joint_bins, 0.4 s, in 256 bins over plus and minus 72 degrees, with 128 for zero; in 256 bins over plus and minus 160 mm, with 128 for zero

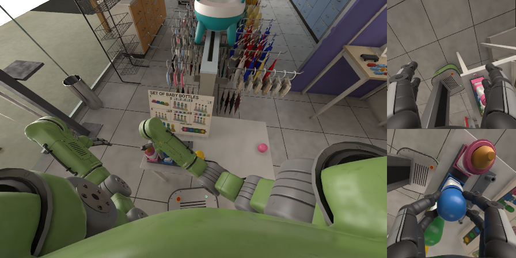R joints -49 5 31 76 119 148 148, 367 137 156, 0 0 -100, 94 35 0, 38, tips 19 -26 146, 18 28 146, -18 28 146, -18 -27 146. L joints 45 -23 77 60 119 149 -140, 354 472 216, 0 0 -100, 83 -56 0, 126, tips 18 74 147, 18 -74 147, -18 -74 147, -18 74 147. Torso joints 759. Base. Camera 99 -3 849, 50 -4 -87, -8 -100 0

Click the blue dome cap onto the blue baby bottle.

128 130 122 129 133 121 133 46 128 128 128 128 128 128 128 128 128 128 128 128 128 128 128 128 128 128 128 255 128 128 128 128 128 128 128 128 128 128 128 128 128 128 128 128
